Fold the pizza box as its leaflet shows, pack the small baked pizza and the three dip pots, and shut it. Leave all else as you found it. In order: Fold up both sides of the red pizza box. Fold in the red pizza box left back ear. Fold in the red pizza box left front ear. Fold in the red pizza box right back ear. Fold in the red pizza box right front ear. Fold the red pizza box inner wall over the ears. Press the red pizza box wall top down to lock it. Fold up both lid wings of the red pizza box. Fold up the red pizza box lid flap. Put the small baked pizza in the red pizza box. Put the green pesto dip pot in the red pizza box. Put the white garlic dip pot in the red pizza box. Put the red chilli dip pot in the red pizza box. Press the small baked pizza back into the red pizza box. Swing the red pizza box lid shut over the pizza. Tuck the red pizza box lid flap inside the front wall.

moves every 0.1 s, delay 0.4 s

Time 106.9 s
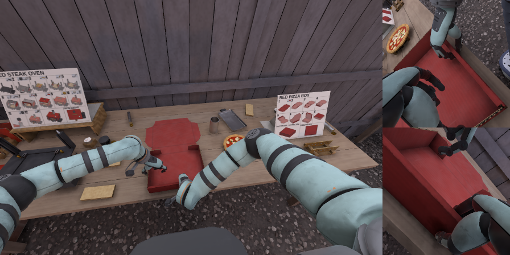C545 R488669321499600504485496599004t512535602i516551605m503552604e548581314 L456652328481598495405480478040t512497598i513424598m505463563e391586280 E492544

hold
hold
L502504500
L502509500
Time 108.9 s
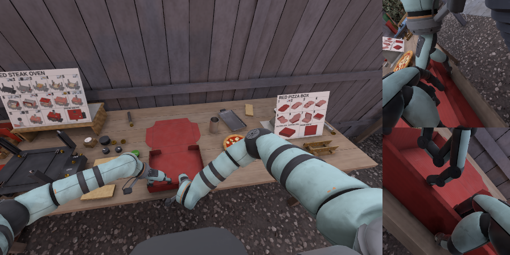C545 R488669321499600504485496599009t512533602i516554605m503555604e548581315 L463658319500600500401500486041t512497597i513424598m505463563e389594271 E492544

R502500500
L500510499t502498501i499501501
hold
hold
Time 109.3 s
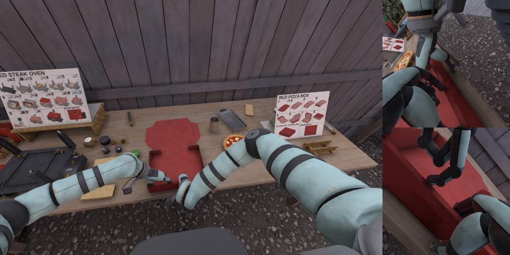C545 R488669321499600504485496599028t512521604i517562605m503562605e548581315 L463658319500600500401500486041t512497597i513424598m505463563e389594271 E492544

L500511498
hold
L500512498
L500513499t503497501
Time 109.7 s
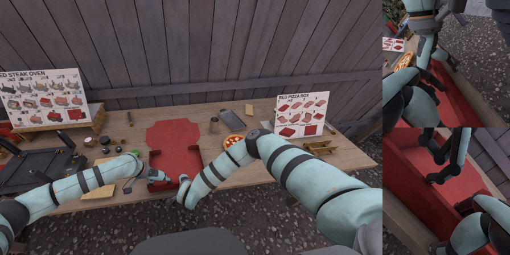C545 R488669321499600504485496599030t513518605i517560605m503561605e548581315 L463658320500600500401500486041t512498598i513425599m505463563e389594272 E492544

hold
Li500500501
hold
hold
